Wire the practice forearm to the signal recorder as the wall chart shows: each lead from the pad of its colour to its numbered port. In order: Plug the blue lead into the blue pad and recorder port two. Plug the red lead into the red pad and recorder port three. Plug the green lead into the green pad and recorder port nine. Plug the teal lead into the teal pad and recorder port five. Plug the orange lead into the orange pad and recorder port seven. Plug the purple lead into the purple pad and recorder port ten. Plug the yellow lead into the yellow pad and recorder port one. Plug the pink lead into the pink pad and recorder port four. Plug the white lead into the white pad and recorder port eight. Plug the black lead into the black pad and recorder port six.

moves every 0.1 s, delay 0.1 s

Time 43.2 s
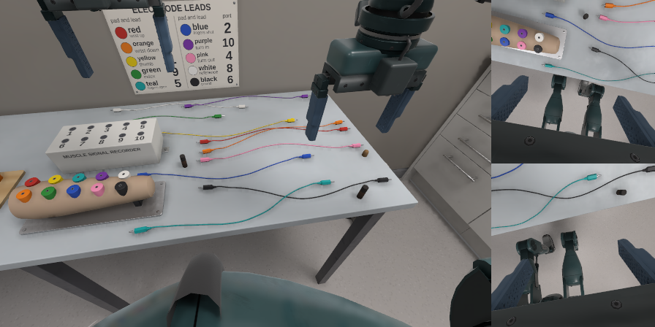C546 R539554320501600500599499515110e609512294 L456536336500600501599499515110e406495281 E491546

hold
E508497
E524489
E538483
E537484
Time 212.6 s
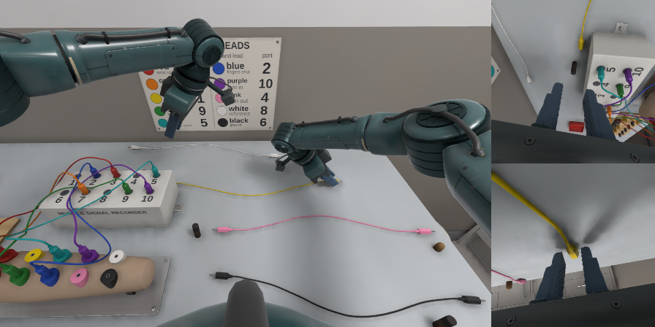C542 R565617363573569501499500600022e567544311 L456574364455589508483500402028e425523310 E500542

hold
R500501500
R499501500500500500478
hold
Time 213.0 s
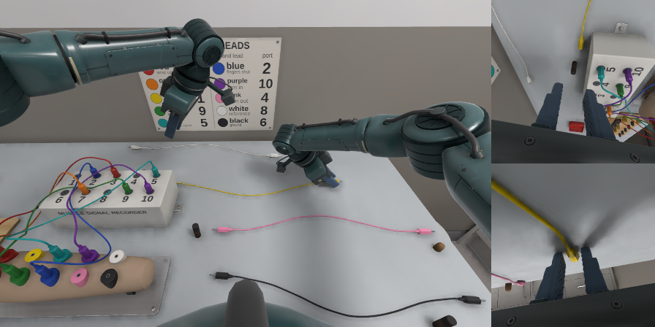C542 R565618363573569501499500600022e568545311 L456574364455589508483500402028e425523310 E500542

hold
hold
hold
hold
R500495500
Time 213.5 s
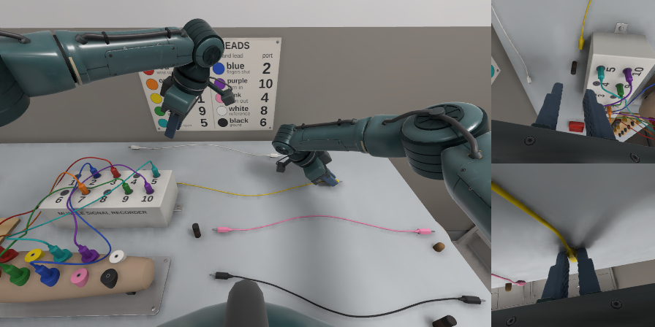C542 R565618363573569501499500600013e567545311 L456574364455589508483500402028e425523310 E500542

R500489500
R501480500e503484501
R501474499
R505475496500500503500
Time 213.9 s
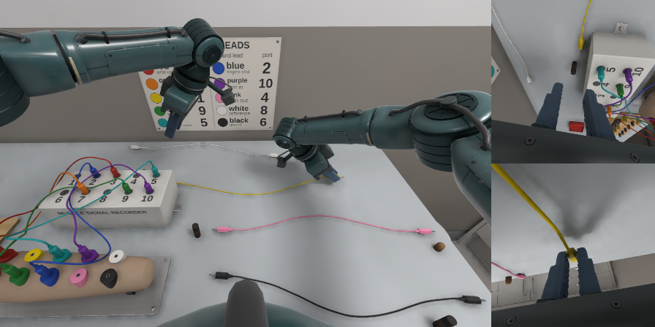C542 R565611363573569501499500600013e568541311 L456574364455589508483500402028e425523310 E500542

R510480491500499506500
R517488484500498509500
R521495478499498512500
R522498477499498513500
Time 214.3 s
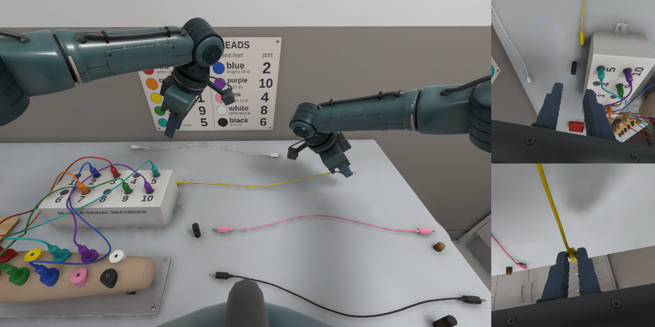C542 R571604358565576502496500600013e580532308 L456574364455589508483500402028e425523310 E500542

R521499478499498513500
R516500483499498510500
R510501490499499506500
R505500495
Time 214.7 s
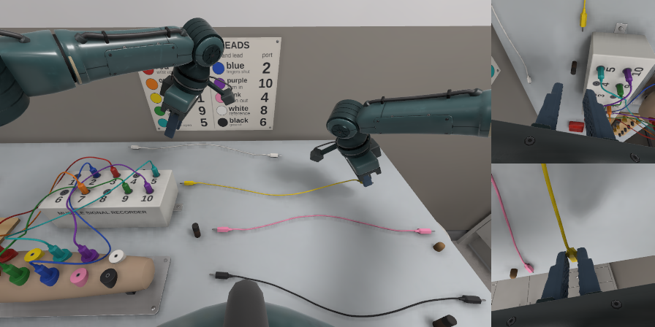C542 R579604349551586503493500600013e599528298 L456574364455589508483500402028e425523310 E500542

hold
hold
hold
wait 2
L504500499500498503500
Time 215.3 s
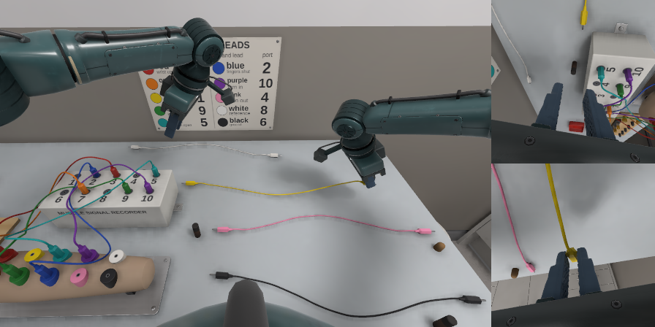C542 R580604348550586503493501600013e601528297 L456574364455589508483500402028e425523310 E500542

L509500498501496506500e518495503
L516501498501494510500e533492504
L520502497501492512500e542494503
L519511496501492512500e542502503
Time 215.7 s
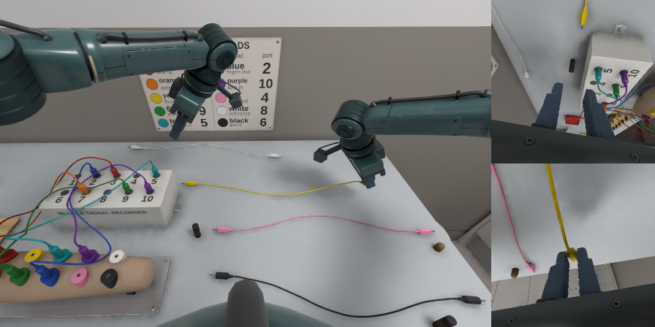C542 R580604348550586503493501600013e601529297 L460574363447585506488500401028e433521311 E500542

L516523497501494509500e533513503
L511537499501497505500e522522504
L507548500
L504548500
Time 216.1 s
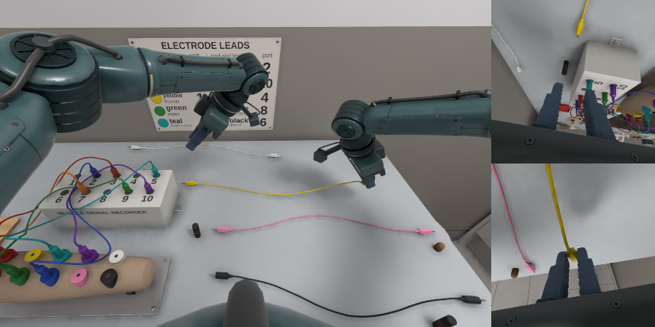C542 R579604348550586503493501600013e601528297 L467584362436577501498500400028e448526313 E500542

L503542499
L501529500
L500517500
L500508500
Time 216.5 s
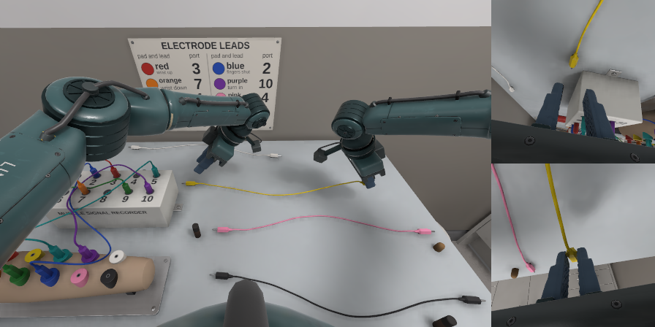C542 R579605348550586503493501600013e601529297 L468602362436576501498500400028e451537313 E500542

hold
hold
hold
L498505502500499500500
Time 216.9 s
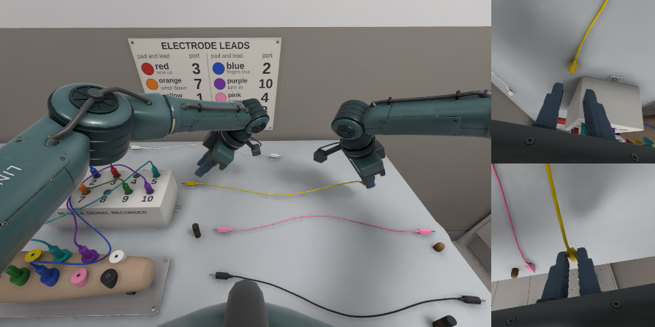C542 R580604348550586503493501600013e601529297 L468604362436577502497500400028e451539313 E500542

L496512503500499500494
L493518502500499500500
L489519501
L487519500
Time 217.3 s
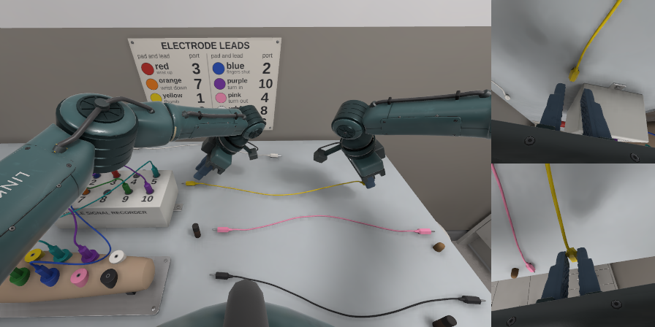C542 R579604348550586503493501600013e601529297 L466610363436576501499500400022e451542313 E500542

L487518500e493505500
L490515500
L493512500
L496509500
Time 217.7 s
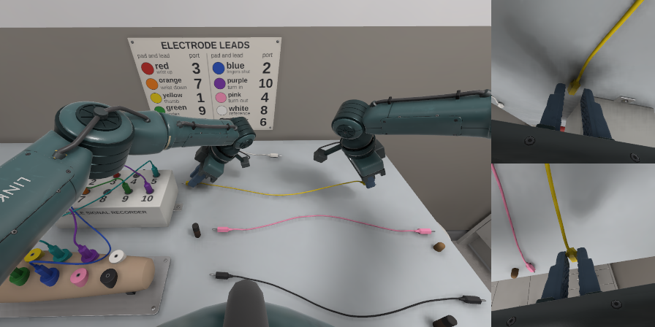C542 R579604348550586503493501600013e601528297 L461617363436577501499500400022e448545313 E500542

L498505500
L499502500
L499502500499500500478
hold
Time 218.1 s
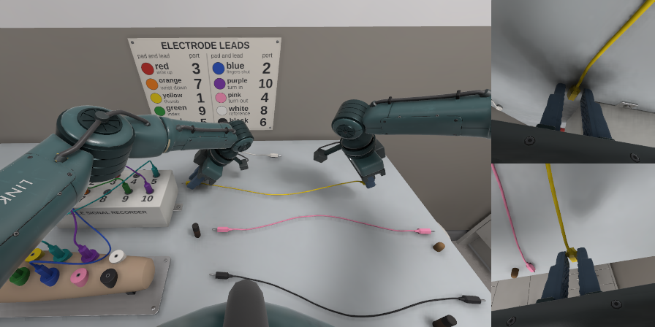C542 R579604348550586503493501600013e601528297 L460619363436576501499500400021e448546314 E500542

hold
hold
hold
hold
R499500501 L500497499
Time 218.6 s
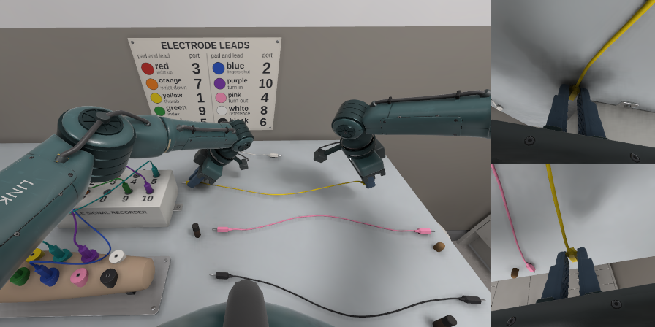C542 R579604348550586503493501600013e601528297 L460619363435576501499500400013e448547313 E500542

R498500501 L501491499
R496498500500500501500 L502480500500499499500
R492494498500501502500e498493500 L501471501500499498500
R484486496500502505500 L498465503500498494500
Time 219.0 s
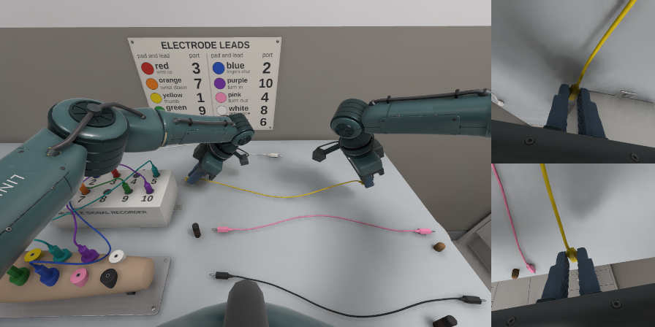C542 R578604348549587503494501600013e601528297 L461613363436577500500500400013e447544314 E500542

R475479494500503508500 L493462505500496491500
R468471492500504510500 L489461507501495487500e472473498
R463465491499505512500 L487460508501494485500e470472495
R460461490500505513500 L486459508501493484500
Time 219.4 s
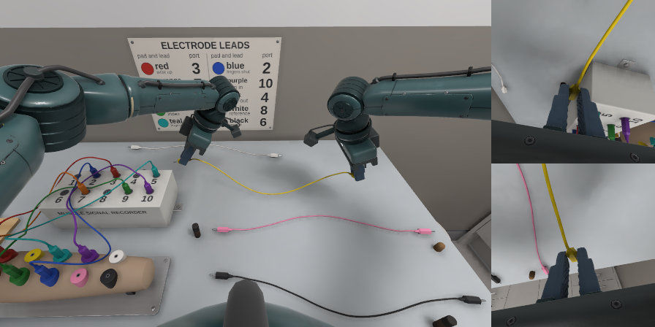C542 R566593345538592501499500600013e600524296 L457596365449586497505500400013e437533313 E500542

R461462489500506514500 L486460509501493484500
R461463489500506514500 L485461510502494484500
R461465490500505514500e495487499 L485464509503494484500
R460471490501505514500e495488499 L485470509503493484500
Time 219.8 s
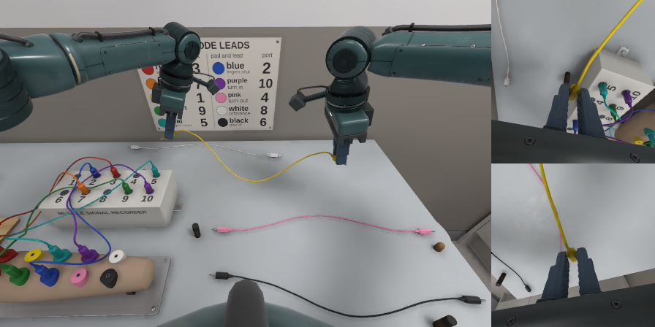C542 R549577341519598499507500600013e599518296 L451578370473596496515500401013e425524311 E500542

R459477489501506514500 L485476509503493483500
R458484489501506514500 L485484510504493483500
R458489489502506514500 L485489510504493483500
R458491489502505515500 L485492509505493483500
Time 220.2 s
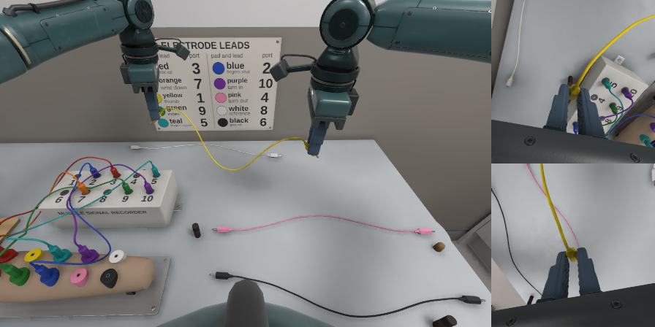C542 R531568336498600500516500599013e597515296 L444569374498600499525500403013e415522307 E500542

R458492489502505515500e496499502 L485493509506493484500
R458492489503506514500e495497502 L485493509506494484500
R458491489503506514500e494499503 L485493510506494483500
R458491489503506514500e493500504 L485493510506493484500
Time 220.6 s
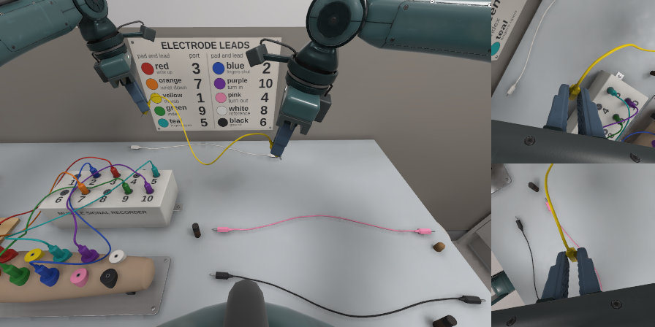C542 R512564331477597506524500597013e595515297 L438565378523597509535500406013e405525303 E500542

R458492489504506514500e492499504 L485492510507493484500
R458491488505505514500e491497504 L485492510508493484500
R457490488505505514500e489497505 L485493509508493484500
R458491489504506514500e486495505 L485492509508493485500
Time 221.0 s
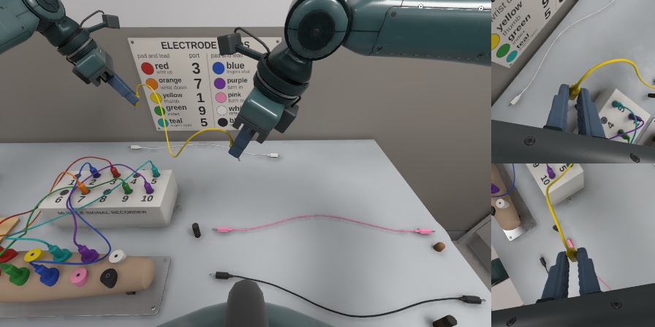C542 R493561326458590515532499595013e591514299 L431562382545587522545500410013e396529298 E500542

R458492489505506514500 L485493509508493485500
R460492489505505513500 L486493509509494485500
R464492490504504512500 L487493508508494487500
R473494493504504509500 L490495507506496491500
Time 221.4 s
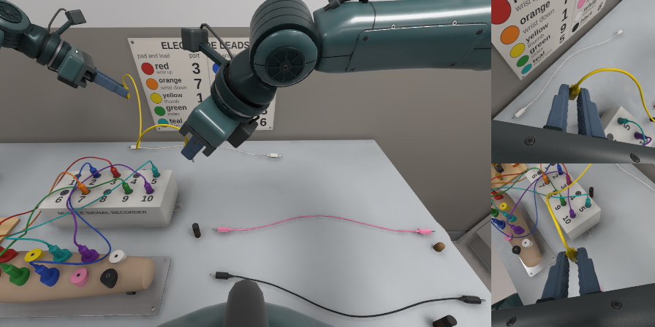C542 R475557321443578525541500591013e583511302 L424558386560571537553500415013e389534293 E500542

R483496495503503506500 L494497504504497494500
R493498498 L498498502e497500496
R498500499 Le499497498
hold
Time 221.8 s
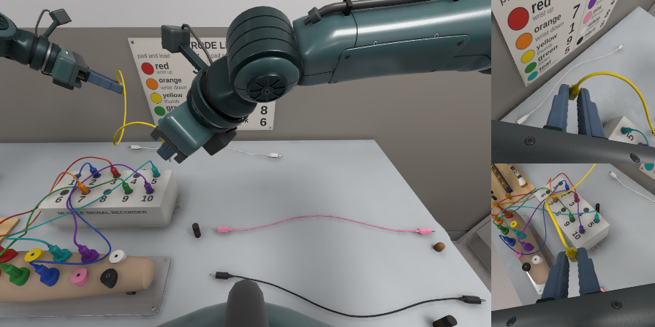C542 R469556320438573530544500590013e579510303 L422557388563564543556500417013e386536291 E500542

hold
hold
L500500500
B500500501
B498503510
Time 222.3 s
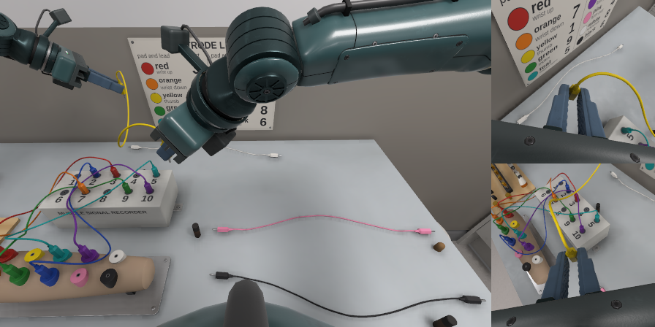C542 R469556320438573530544500590013e578510303 L422557388563565543556500417013e386536291 E500542

B494509526
B490515544
B487519556
B487520561
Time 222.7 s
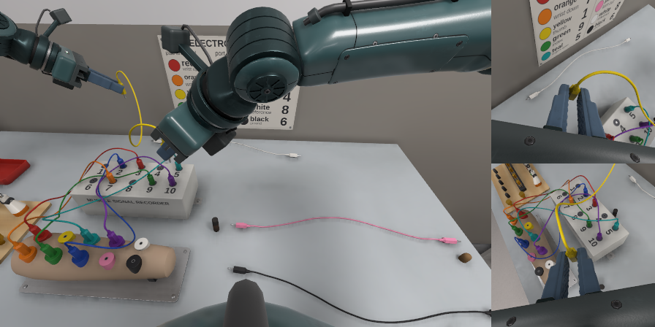C542 R469556320438573530543500590013e581510302 L422557388563565543556500417013e389536294 E500542

B487519559
B489516548
B492512534
B497505516
